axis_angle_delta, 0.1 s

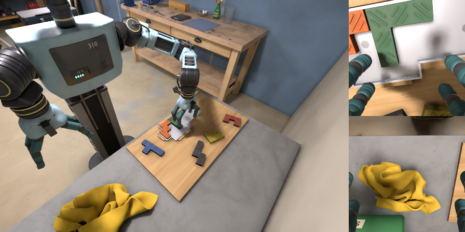R 351 -215 247, 0 0 -100, 0 100 0, 112, tips 19 -66 131, 19 66 131, -19 66 131, -19 -66 131. L 428 232 76, 0 0 -100, 17 98 0, 78, tips 19 49 132, 19 -46 132, -19 -46 132, -19 46 132. Base. Camera 734 -195 634, -45 52 -73, 73 68 3

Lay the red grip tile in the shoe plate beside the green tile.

right position: 0.0 0.0 0.0; rotation: 0.21 0.98 -0.04 0.1
left position: 4.4 5.5 0.8; rotation: 0.00 0.00 -1.00 17.3; gripper: 9.2; thumb: 0.0 0.6 0.0; index: 0.0 -0.8 0.0; middle: 0.0 -0.9 -0.1; ring: 0.0 0.8 0.0
base: 0.0 0.0 0.0
